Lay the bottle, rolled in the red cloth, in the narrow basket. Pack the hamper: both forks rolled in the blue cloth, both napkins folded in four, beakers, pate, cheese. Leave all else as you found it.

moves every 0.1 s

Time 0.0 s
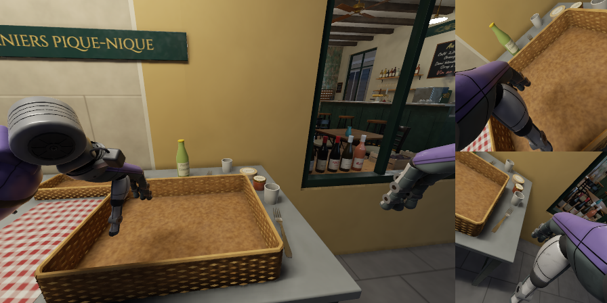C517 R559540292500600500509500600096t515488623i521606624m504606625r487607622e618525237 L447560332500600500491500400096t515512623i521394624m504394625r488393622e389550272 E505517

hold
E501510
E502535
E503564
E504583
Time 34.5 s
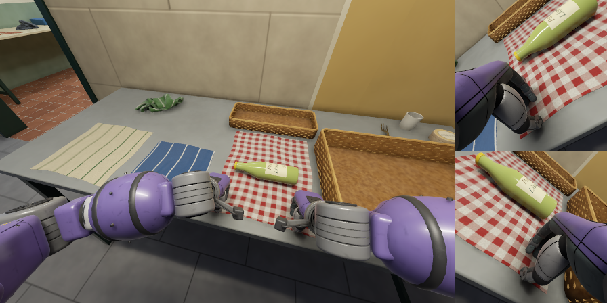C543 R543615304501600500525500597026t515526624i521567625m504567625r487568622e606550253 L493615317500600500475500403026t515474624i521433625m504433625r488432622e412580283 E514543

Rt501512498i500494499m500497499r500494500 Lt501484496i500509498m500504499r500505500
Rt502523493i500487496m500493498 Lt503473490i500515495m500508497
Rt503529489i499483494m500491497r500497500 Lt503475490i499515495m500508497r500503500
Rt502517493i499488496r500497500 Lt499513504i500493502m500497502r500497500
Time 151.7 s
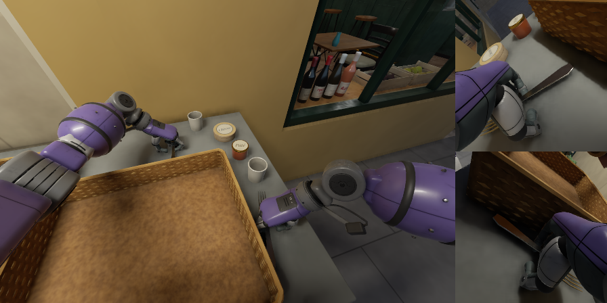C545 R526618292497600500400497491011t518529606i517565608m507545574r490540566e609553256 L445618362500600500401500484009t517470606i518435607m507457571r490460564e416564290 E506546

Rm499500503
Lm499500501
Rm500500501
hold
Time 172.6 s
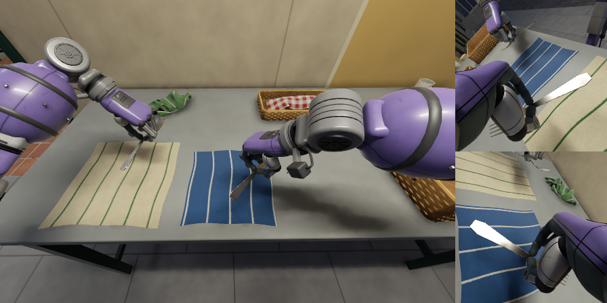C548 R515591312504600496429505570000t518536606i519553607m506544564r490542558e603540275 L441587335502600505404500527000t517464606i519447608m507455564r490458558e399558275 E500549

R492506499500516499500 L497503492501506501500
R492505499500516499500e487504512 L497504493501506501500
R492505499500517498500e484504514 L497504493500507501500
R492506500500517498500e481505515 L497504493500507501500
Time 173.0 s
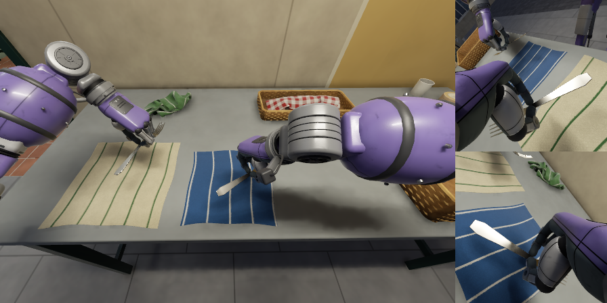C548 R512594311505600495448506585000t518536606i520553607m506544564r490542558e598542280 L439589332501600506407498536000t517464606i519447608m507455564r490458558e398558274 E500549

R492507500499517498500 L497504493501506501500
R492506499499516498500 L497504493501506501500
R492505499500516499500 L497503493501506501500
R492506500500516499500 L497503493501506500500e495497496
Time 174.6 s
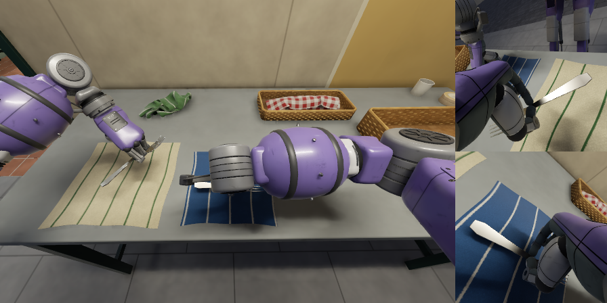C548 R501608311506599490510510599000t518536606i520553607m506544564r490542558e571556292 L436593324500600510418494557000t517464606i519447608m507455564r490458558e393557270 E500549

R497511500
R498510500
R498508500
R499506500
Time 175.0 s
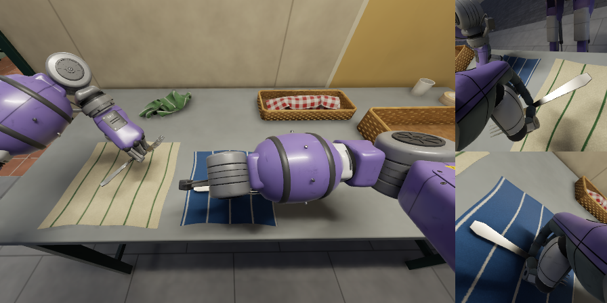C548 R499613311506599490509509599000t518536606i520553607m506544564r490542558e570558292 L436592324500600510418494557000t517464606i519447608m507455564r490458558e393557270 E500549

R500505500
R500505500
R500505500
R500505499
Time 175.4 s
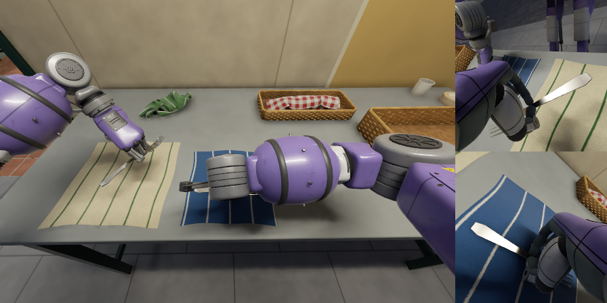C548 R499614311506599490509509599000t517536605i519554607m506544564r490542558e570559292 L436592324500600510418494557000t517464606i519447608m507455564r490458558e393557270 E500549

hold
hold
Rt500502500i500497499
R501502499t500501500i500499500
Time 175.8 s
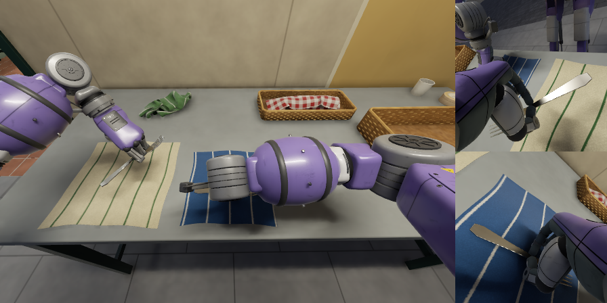C548 R499615311506599490509509599000t517537605i519555607m506544564r490542558e570559292 L436593324500600510418494557000t517464606i519447608m507455564r490458558e393557270 E500549

Rt500499500i500501500
Ri500501500
Rt500497501i500502500
Rt500497501i500502500
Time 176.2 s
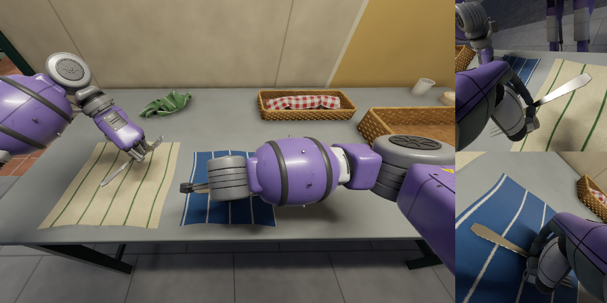C548 R499615311506599490509509599000t517535605i519556608m506544564r490542558e570559291 L436593324500600510418494557000t517464606i519447608m507455564r490458558e393557270 E500549

R500500500t500494501i499508500m500500502r500500501
Rt500490500i499512500m500499505r500499504
Rt500492501i499510500m500499507r500499505
Ri499506500m500500506r500499505
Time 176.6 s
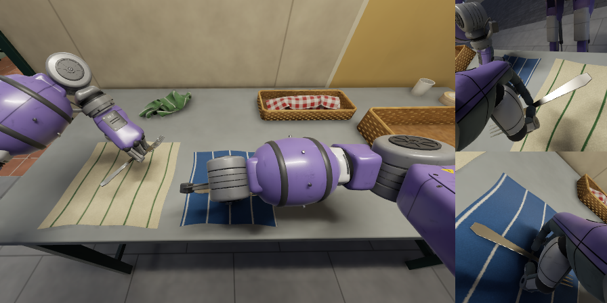C548 R499615311506599490509510599015t517526606i518568608m506543569r490541561e570559291 L436592324500600510418494557000t517464606i519447608m507455564r490458558e393557270 E500549

Ri499502500m500500504r500499504
Rm500500503
R500499500r500500502
R500493500
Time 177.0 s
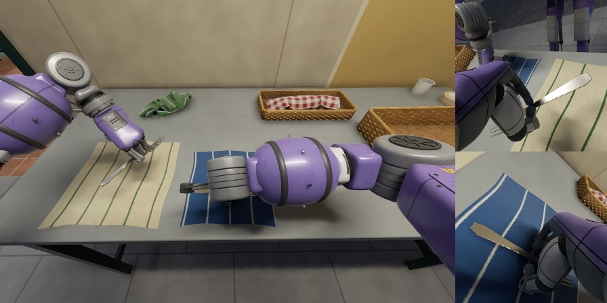C548 R499615311506599490509509599017t517525607i517570608m506543574r490540565e570559291 L436592324500600510418494557000t517464606i519447608m507455564r490458558e393557270 E500549

R500486500
R500483500
R500483500
R503484499e502489503
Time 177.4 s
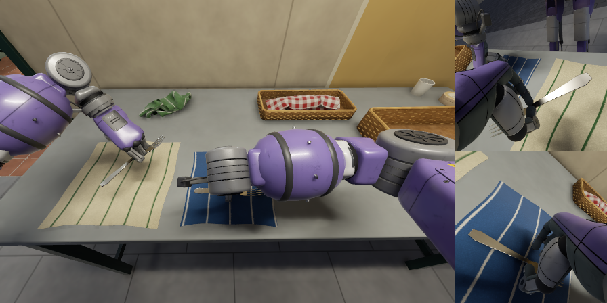C548 R499608311506599490509509599017t517525607i517570608m506543574r490540566e570556292 L436593324500600510418494557000t517464606i519447608m507455564r490458558e393557270 E500549

R506486498499499500500
R513488496500493501500
R519490494501487501500
R524491492501484502500
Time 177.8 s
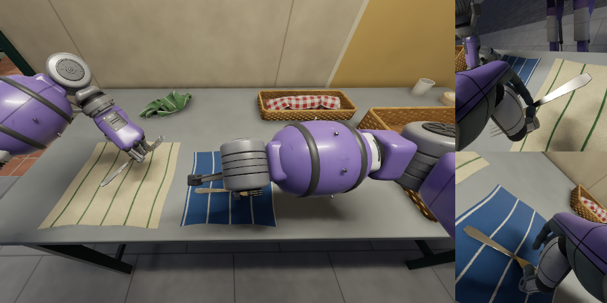C548 R505603309506599491499509600017t517524607i517570608m506543574r490540566e578552291 L436593324500600510418494557000t517464606i519447608m507455564r490458558e394557270 E500549

R526493491501483502500
R528493491501483502500
R528493491501483502500e543484471
R528493491501483502500
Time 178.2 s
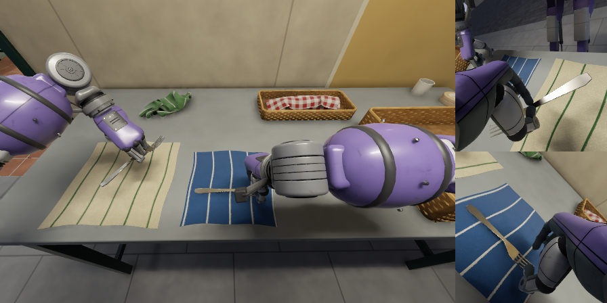C548 R516600305505600495474507596017t517525607i517570608m506543574r490540566e597546280 L436593324500600510418494557000t517464606i519447608m507455564r490458558e394557270 E500549

R528494491501483502500
R528494491501483502500
R528493491501484502500
R528494491501484502500
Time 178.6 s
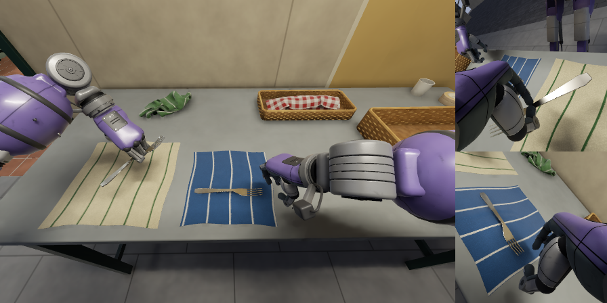C548 R527597302503600497453504588017t517524607i517570608m506543574r490540566e612540263 L436593324500600510418494557000t517464606i519447608m507455564r490458558e393557270 E500549

R528494491501483502500
R528494491501483502500
R527494492501484502500
R517496496501490501500
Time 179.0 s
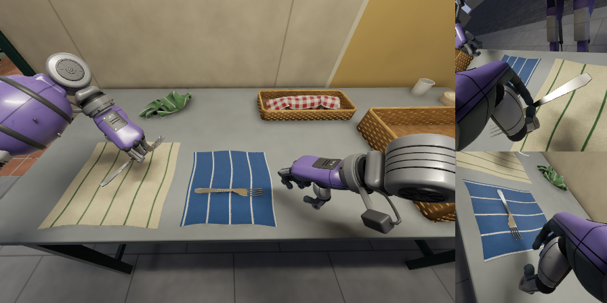C548 R539595298501600500433501574017t517524607i517570608m506543574r490540566e621534243 L436593324500600510418494557000t517464606i519447608m507455564r490458558e393557270 E500549

R505498499
hold
hold
L511501497500507501500
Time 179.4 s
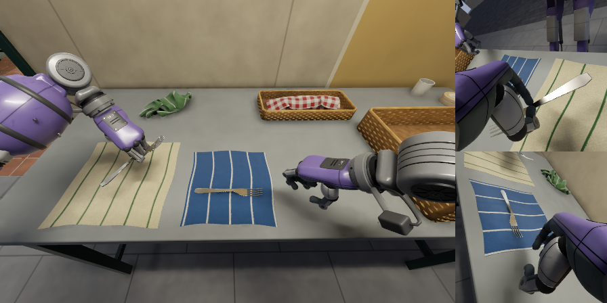C548 R541594297500600500429500570017t517524607i517570608m506543574r490540566e622534241 L436593324500600510418494557000t517464606i519447608m507455564r490458558e394557270 E500549

L523502494500513502500e509499511
L529503493501515502500e510495513
L528503493501515502500e510494513
L528503493500515501500e512495514
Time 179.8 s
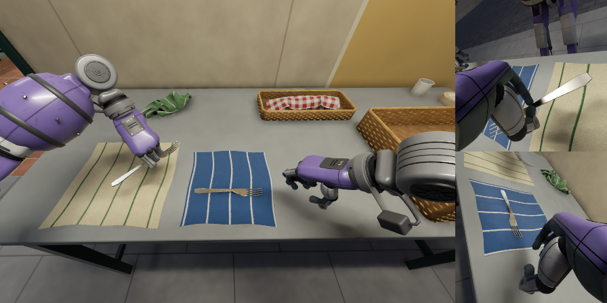C548 R541594297500600500429500570017t517524607i517570608m506543574r490540566e622534242 L447594321499599511432491573000t517464606i519447608m507455564r490458558e398556275 E500549

L528504493500514501500e514497515
L528503494500515501500e516497515
L527503493500515502500e516495515
L527503493500515502500e517492516
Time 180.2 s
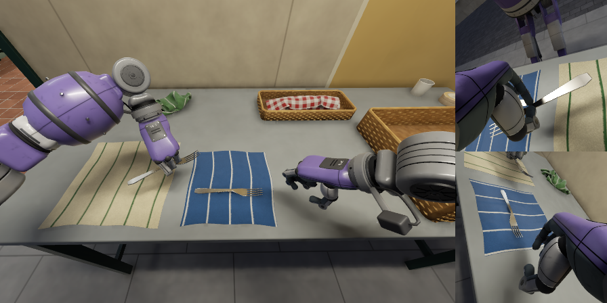C548 R541594297500600500429500570017t517524607i517570608m506543574r490540566e622534242 L459596318499599511450490586000t517464606i519447608m507455564r490458558e404554282 E500549

L528503493500514501500e518492516
L528503493500515501500e521495516
L528503493500515502500e522495515
L527503494500514502500e523493515
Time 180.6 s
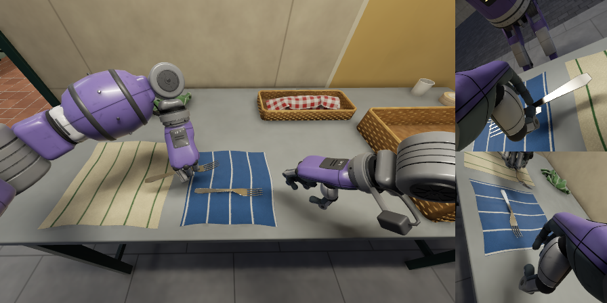C548 R541594297500600500429500570017t517524607i517570608m506543574r490540566e622534242 L471597315499599511471489595000t517464606i519447608m507455564r490458558e413551289 E500549

L527504494500514501500e524494514
L526504494501515501500e524494513
L524505494501514501500e523492512
L521506495500508501500e520496508
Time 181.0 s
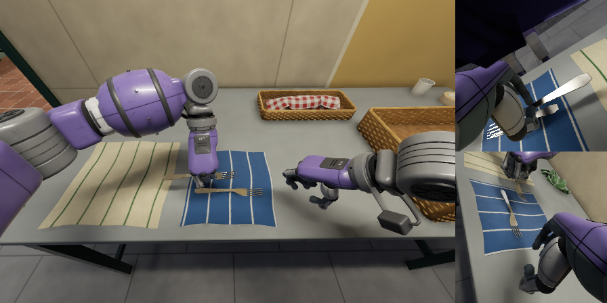C548 R541594297500600500429500570017t517524607i517570608m506543574r490540566e622534242 L482599312499599512492488599000t517464606i519447608m507455564r490458558e423548294 E500549

L519508497500503500500e517502505
L516510497
L514511497
L513511498
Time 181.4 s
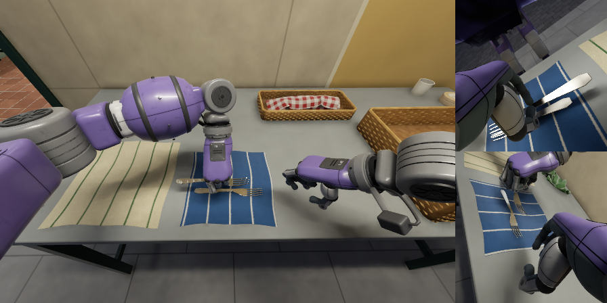C548 R541594297500600500429500570017t517524607i517570608m506543574r490540566e622534242 L490603311499599512495488599000t517464606i519447608m507455564r490458558e429550296 E500549

L514511498
L514511498
L513510498
L513510498
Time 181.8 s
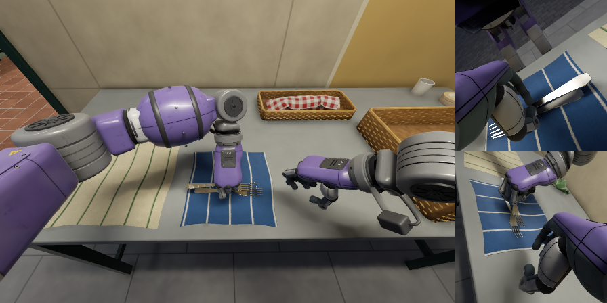C548 R541594297500600500429500570017t517524607i517570608m506543574r490540566e622534242 L495608310499599512495488599000t517464606i519447608m507455564r490458558e435553296 E500549

L513510498
L508507498
L503502499
R500500500
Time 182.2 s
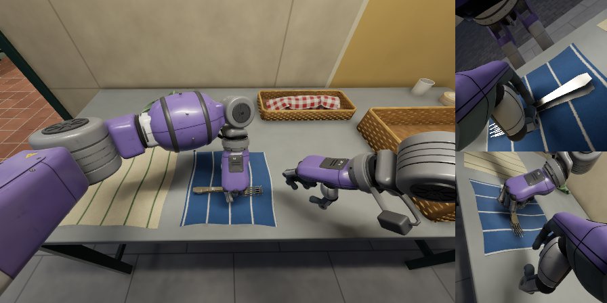C548 R541594297500600500429500570017t517524607i517570608m506543574r490540566e622534242 L499611310499599512495488599000t517464606i519447608m507455564r490458558e438554296 E500549

hold
hold
L500502500
L500504500
L500505500
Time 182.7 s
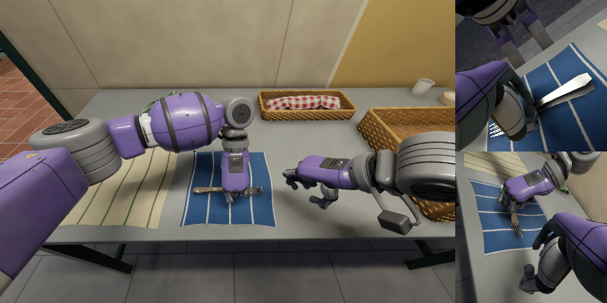C548 R541594297500600500429500570017t517524607i517570608m506543574r490540566e622534242 L499611310500599512495488599000t517464606i519447608m507455564r490458558e438555296 E500549

L500505500
L500505500
L500504500
L500502500
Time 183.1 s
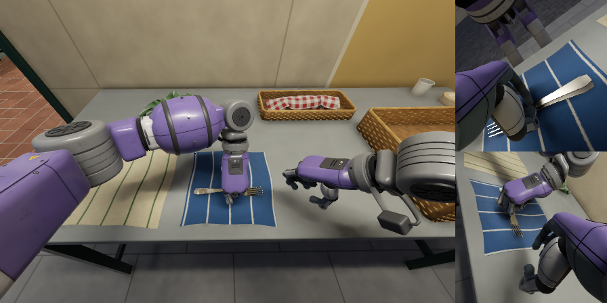C548 R541594297500600500429500570017t517524607i517570608m506543574r490540566e622534242 L499613310500599512495488599000t517464606i519446608m507455564r490458558e438556296 E500549

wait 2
Lt500498499i500502499
Lt500500501i500501500
Lt500501500i500499500
Lt500502500i500498500
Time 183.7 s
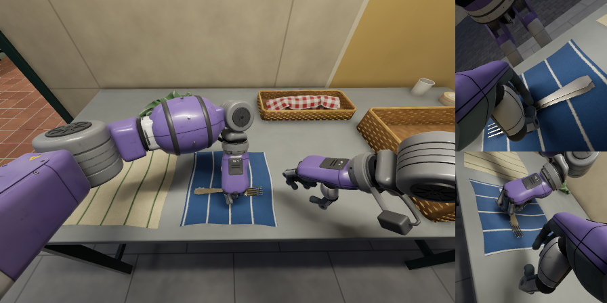C548 R541594297500600500429500570017t517524607i517570608m506543574r490540566e622534242 L499613310500599512495488599000t517464607i519446608m507455564r490458558e438556296 E500549

Lt500503500i500497500
Lt500504500i499497500
Lt500508500i499490500m500501504r500501503
Lt499511501i498487499m500500506r500501505
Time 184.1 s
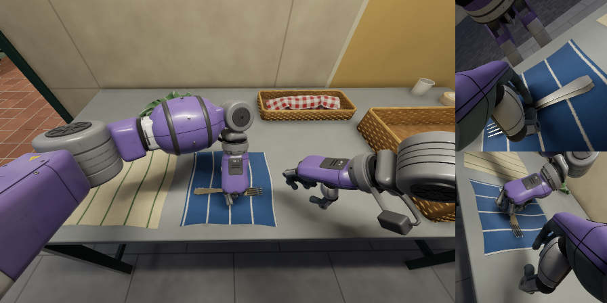C548 R541594297500600500429500570017t517524607i517570608m506543574r490540566e622534242 L499613310500599512495488599006t517469606i518441608m507456565r490458558e438556296 E500549

Lt500507501m500501507r500501506
Lt500502500m500500505r500501505
Lm500500504
hold
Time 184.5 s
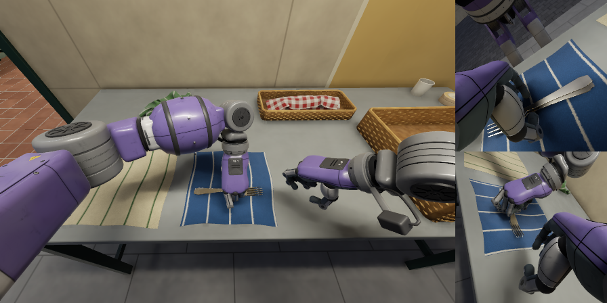C548 R541594297500600500429500570017t517524607i517570608m506543574r490540566e622534242 L499613310500599512495488599017t517476607i517430608m507456573r490460565e438556296 E500549

Lr500500501
hold
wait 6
L500493500
L500486500
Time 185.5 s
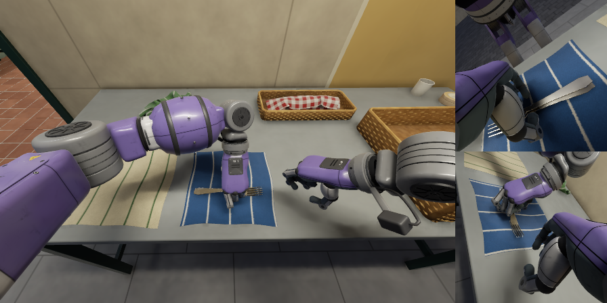C548 R541594297500600500429500570017t517524607i517570608m506543574r490540566e622534242 L499612310500599512495488599017t517475607i517430608m507456574r490460566e438555296 E500549

L500483500e498489503
L500483500
L498484500
L496485500499499500500
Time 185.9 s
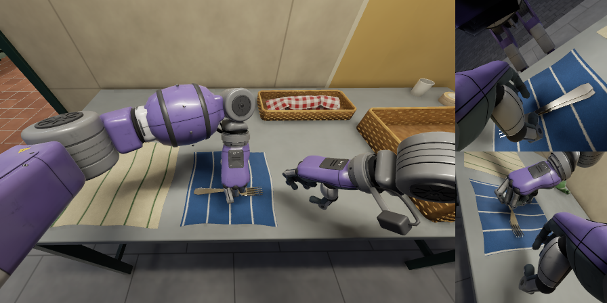C548 R541594297500600500429500570017t517524607i517570608m506543574r490540566e622534242 L499605310500599512495488599017t517475607i517430608m507456574r490460566e437552297 E500549

L493488499499492500500
L489491499498485499500
L485494499498481499500
L484495498498481499500
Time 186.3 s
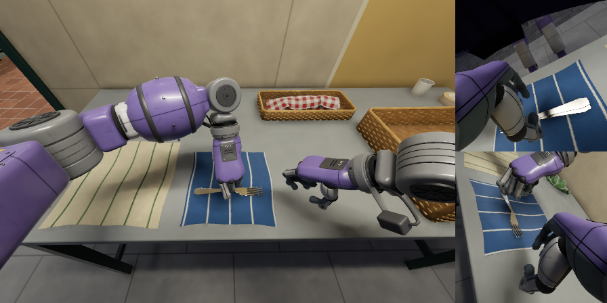C548 R541594297500600500429500570017t517524607i517570608m506543574r490540566e622534242 L494601309498599510477490597017t517475607i517430608m507456574r490460566e429551295 E500549

L484496498498481499500
L483496498498481498500e471499490
L483496498498481498500
L483495499497481499500
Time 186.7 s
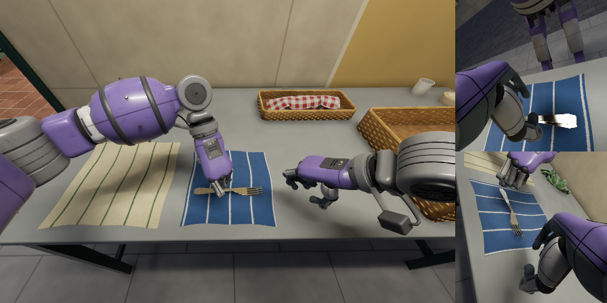C548 R541594297500600500429500570017t517524607i517570608m506543574r490540566e622534242 L487599308498600507450493586017t517475607i517430608m507456574r490460566e417551291 E500549

L483495499497481499500
L483495498498481499500
L484495498498481498500
L483496498498481498500
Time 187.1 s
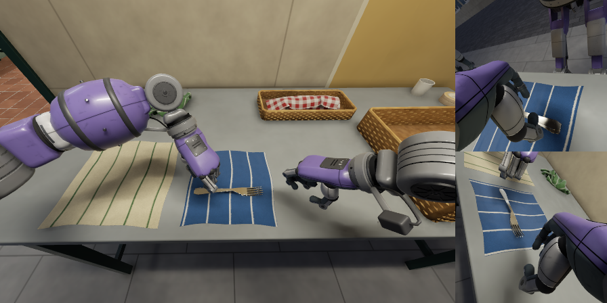C548 R541594297500600500429500570017t517524607i517570608m506543574r490540566e622534242 L480597307499600503427497569017t517475607i517430608m507456574r490460566e406551284 E500549

L484496498498481499500
L486497497498481499500
L490498495499482499500e479495482
L493499494499481499500e481493483
